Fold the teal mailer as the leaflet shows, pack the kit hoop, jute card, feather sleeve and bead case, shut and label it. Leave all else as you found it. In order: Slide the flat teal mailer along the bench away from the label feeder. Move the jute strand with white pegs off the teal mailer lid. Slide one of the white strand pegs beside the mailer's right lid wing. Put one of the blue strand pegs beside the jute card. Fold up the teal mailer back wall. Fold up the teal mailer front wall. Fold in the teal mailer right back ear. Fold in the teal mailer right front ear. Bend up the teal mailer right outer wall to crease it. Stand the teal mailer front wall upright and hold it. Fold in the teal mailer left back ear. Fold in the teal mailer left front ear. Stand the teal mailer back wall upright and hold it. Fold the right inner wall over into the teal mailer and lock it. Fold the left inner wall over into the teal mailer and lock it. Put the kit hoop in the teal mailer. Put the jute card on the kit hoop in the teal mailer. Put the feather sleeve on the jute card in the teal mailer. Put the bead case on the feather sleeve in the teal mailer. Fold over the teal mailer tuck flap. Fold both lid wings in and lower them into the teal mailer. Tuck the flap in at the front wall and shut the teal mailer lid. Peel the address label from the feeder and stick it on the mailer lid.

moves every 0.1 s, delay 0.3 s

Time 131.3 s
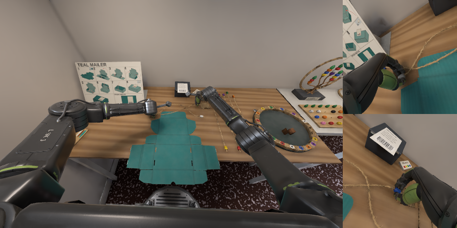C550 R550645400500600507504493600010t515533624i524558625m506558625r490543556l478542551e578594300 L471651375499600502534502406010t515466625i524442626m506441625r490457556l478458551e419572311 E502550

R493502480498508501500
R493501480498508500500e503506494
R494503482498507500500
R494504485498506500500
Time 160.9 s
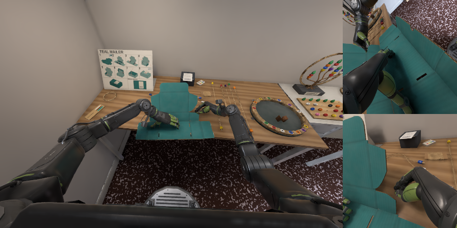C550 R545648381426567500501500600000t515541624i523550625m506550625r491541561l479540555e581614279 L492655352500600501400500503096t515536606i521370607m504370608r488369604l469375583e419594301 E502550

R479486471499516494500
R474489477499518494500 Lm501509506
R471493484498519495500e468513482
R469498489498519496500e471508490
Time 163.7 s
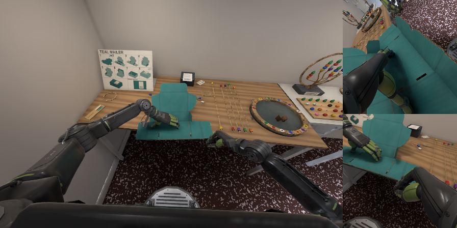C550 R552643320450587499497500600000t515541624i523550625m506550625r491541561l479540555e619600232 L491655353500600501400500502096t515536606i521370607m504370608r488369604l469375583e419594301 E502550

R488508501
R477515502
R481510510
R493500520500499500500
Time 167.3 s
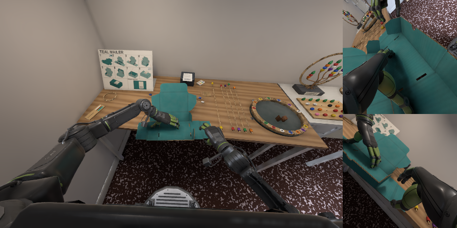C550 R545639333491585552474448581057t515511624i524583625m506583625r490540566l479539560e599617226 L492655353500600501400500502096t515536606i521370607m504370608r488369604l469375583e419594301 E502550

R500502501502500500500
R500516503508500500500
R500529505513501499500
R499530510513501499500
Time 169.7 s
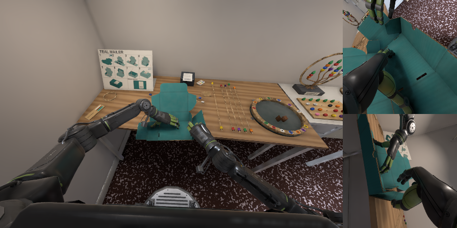C550 R535630335511569571430455555048t515512624i524575625m506575626r490540566l479539560e606614240 L492655353500600501400500502096t515536606i521370607m504370608r488369604l469375583e419594301 E502550

R494495495491511513500t500499500i500497500m500496500
R494495494491511513500t500502500i500494500m500494499r500500499l501500499
R494495493492511513500t500501500i500501500m501500500r500499500l500499500
R493496493492511514500t500507499i500499500m500499500r500500499
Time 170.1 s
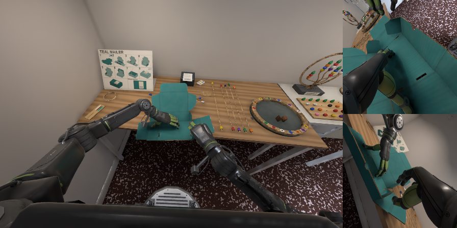C550 R533628331507580560449451571035t515522624i524572625m506572625r490541565l478539559e598619237 L492655353500600501400500502096t515536606i521370607m504369608r488369604l469375583e419594301 E502550

R491497494492511514500t500500501r500500501l500500501
R483501494493511513500t500504500i500497500m500497500r500501500l501500500
R473508493495512511500t500501500i500501500m500499500r500500501l501500500e454513489
R462516493498512509500t500501500i500501501m500501501e454511490 Lm502510506
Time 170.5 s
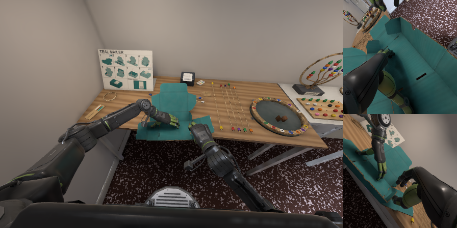C550 R529626328498587549471453583031t515524624i524570625m506570625r490540565l478539559e587625235 L492655353500600501400500502096t515536606i521370607m504369608r488369604l469375583e419594301 E502550

R457519494501510506500t500499500e465507497
R471513496502506503500e482503501
R490504499
R500500500500500500500
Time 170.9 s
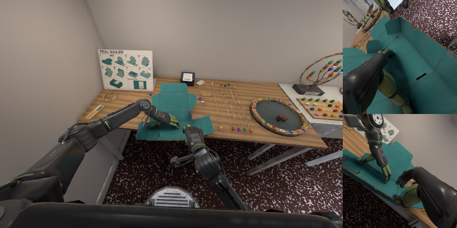C550 R516631325493589544493456589030t515525624i524570625m506569625r490540566l479539559e570629231 L492655353500600501400500502096t515536606i521370607m504369608r488369604l469375583e419594301 E502550

Lm502511506
R501501501
R501509507498499500500e510499515
R500518514496499500500e513499524
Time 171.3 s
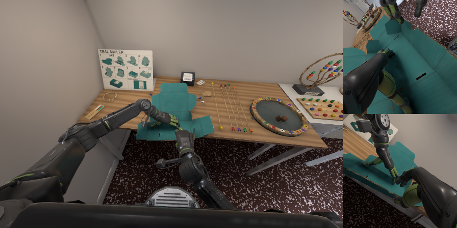C550 R511633324493589546497454589031t515524624i524570626m506570626r490540566l479539559e568629232 L492655353500600501400500502096t515536606i521370607m504369608r488369604l469375583e419594301 E502550

R500522515496499500500e508499518
R499521511
R500512505
hold
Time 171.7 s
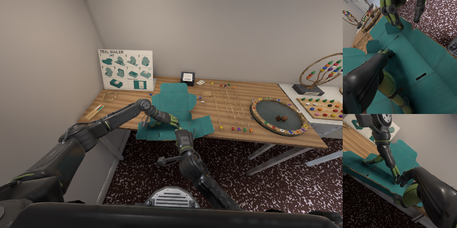C550 R511637327493590543496457590031t515524624i524570626m506570626r490540566l479539559e571629237 L492655353500600501400500502096t515536606i521370607m504369608r488369604l469375583e419594302 E502550

hold
Rt500504500i500493499m500494499 Lm502511507
hold
Rt500504500i500494500m500494500
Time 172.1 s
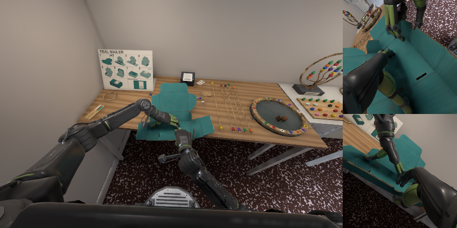C550 R511643330492591541496458591031t515524624i524570626m506570626r490540566l479539559e572629239 L492655353500600501400500502096t515536606i521370607m504369608r488369604l469375583e419594301 E502550

R500500500t500504500i500496500m500495500
Ri500496500m500496500
Rt500504500i500495500m500495500 Lm502512506
Rt500504500i500495500m500495500
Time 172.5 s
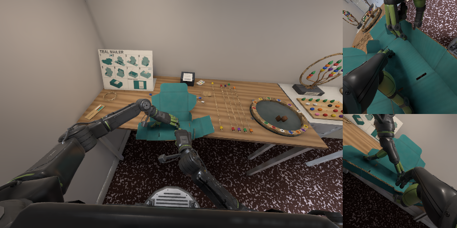C550 R511643330492591541496458591020t515528624i524563625m506564625r490540566l479539559e572629239 L492655353500600501400500502096t515536606i521370607m504369608r488369604l469375583e419594301 E502550

Rt500499500i500495500m500495500
Ri500495500m500495500
Ri500495500m500495500
Ri500495500m500495500
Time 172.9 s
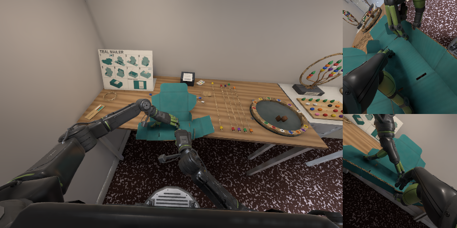C550 R511643330492591541496458591011t515531624i524558625m506558625r490540566l479539559e571629239 L492655353500600501400500502096t515536606i521370607m504370608r488369604l469375583e419594301 E502550

Rt500506499i499498499m500498499
Rt501518495i498494497m499494496r500500498l500501498
Rt500505500i500499500m500499500r500500501l500500501
Rt501507498i500497499m500497499r500500499l500501500
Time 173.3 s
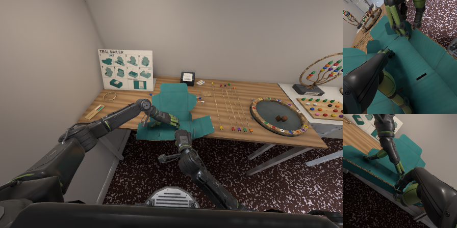C550 R511643330492591541496458591007t515529624i524552626m506552625r490540566l479539559e571629239 L492655353500600501400500502096t515536606i521370607m504370608r488369604l469375583e419594301 E502550

Rt502517493i498490496m500491495r500500498l500500499
Rt504530486i496484492m499485491l501500497
Rr500500497l501500497
R500498500499500500500t504529486i496484493m498485492r500500497
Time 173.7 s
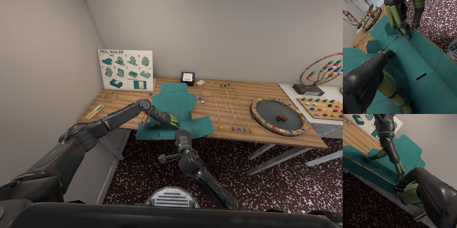C550 R511643330492591541496458591001t515535624i523550625m506550625r490540566l479539559e571629239 L492655353500600501400500502096t515536606i521370607m504370608r488369604l469375583e419594301 E502550

R501498503494500499500t504529486r500500497l500500498e501499517
R501497506488500499500r500500497l500500498e502497532
R500497507484500499500i497485492r500500497l500500498e498497536 Lm502511506
R500498507483500499500e496495536
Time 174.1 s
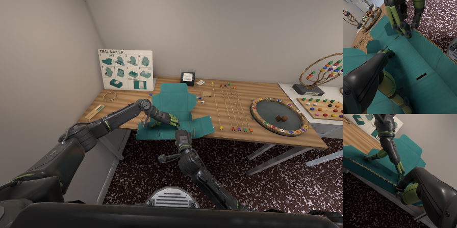C550 R511643330493591540496460592000t515537623i521549625m505549624r490540561l479540556e572629241 L492655353500600501400500502096t515536606i521370607m504370608r488369604l469375583e419594301 E502550

R500498507483500499500t504530485r500501498l500501498e497493538
R500498508483500499500e499490538 L497506496
R500498508484500500500e500489537 L497493496
R500499507485500500500r499501499l500501499e500488533 L497477496
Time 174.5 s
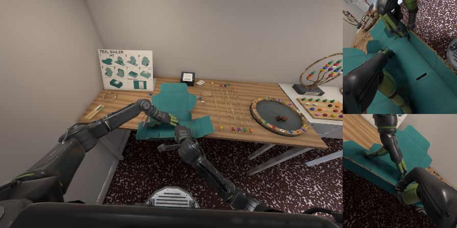C550 R510643333494598518495481598000t515536623i522548624m505548624r491540559l479540553e571627257 L492655353500600501400500502096t515536606i521370607m504370608r488369604l469375583e419594301 E502550

R501499503490500499500e500492521 L498464497
L500458498m499494497
R500499498r500501499l500501499 L500459498m498490495e494481508
L501462498e496482508
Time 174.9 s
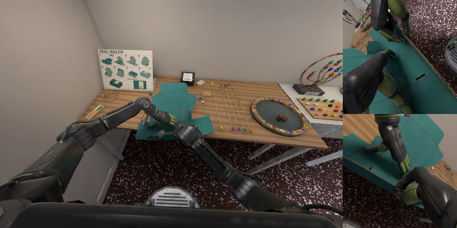C550 R510643334495600498495502600000t515536623i522548624m505548624r490541557l479541552e571623267 L491651351497600500400497503096t515536606i521370607m506379613r488369604l469375583e418591301 E502550

L501477498m499495497e498489505
L500492499
hold
hold
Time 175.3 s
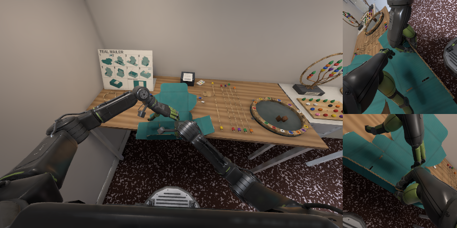C550 R510643335495600494495505600000t515536623i522548624m505548624r490542556l478542551e570622269 L491633351495600500400495503096t515536606i521370607m504371609r488369604l469375583e414583305 E502550

hold
hold
L502499499
hold
L502499498
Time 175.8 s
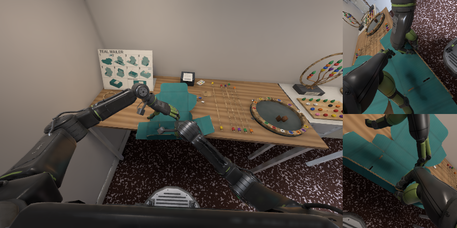C550 R510643334495600495495505600000t515536623i522548624m505548624r490542556l478542551e570622269 L491632351495600500400495503096t515536606i521370607m504370608r488369604l469375583e414583305 E502550

hold
hold
hold
Lt505497503i500499500
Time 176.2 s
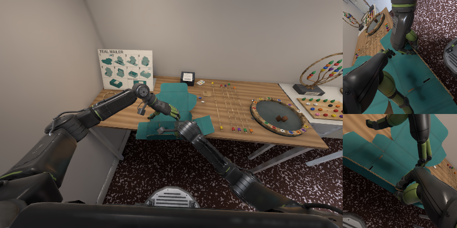C550 R510643334495600495495505600000t515536623i522548624m505548624r490542556l478542551e570622269 L491632351495600500400495503096t515536606i521370607m504370608r488369604l469375583e415583305 E502550

Lt534476511i501496498m500497501r499499500
Lt560443505i503494496m500490500r498498501l498501501
Lt562412486i504491494m500481496r497491497l495501502
Lt529397465i504490492m500482494r496491496l493502502
Lt488411459m501491496r497490494l493502501
Lt475446474
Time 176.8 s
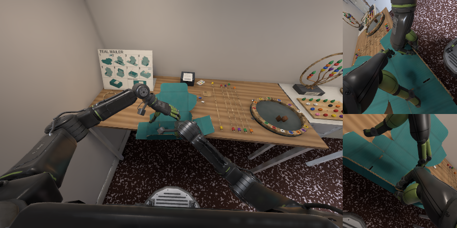C550 R510643334495600494495505600000t515536623i522548624m505548624r490542556l478542551e570622269 L491633351495600500400495503096t561502616i523365604m504362608r486367604l468375584e415583305 E502550

Lt483480491i499503503m500502502r499497498
Lt492503506i494523520m499523516r500508508l499501502
Lt490521515i491555531m499570519r502547523l502520515
Lt479534514i492582523m501599486r505591504l510563514
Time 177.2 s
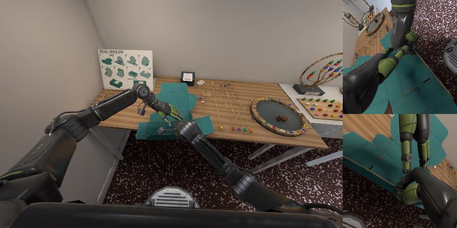C550 R510643334495600495495505600000t515536623i522548624m505548624r490542556l478542551e570622269 L491633351495600500400495503033t567401573i526357597m505349604r483356598l461377585e415583305 E502550

Lt467542503i496568509m502580458r507591465l516580484
Lt469536493i500539499m502538456r506555447l513559461
Lt479524494i501513498m501508479l510524463
Lt490511495i500505499l504503485
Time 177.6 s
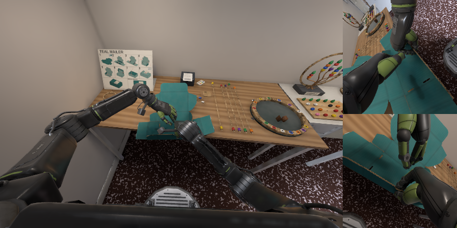C550 R510643334495600494495505600000t515536623i522548624m505548624r490542556l478542551e570622269 L491633351495600500400495503000t554418588i517408627m504418622r484405620l464402602e415583305 E502550

Li500502500m500501495r500500496l501500494
Lt497502498i500503499 B504502497
Lt498502499i501504499 B514507488
Ll500500499 B526513478
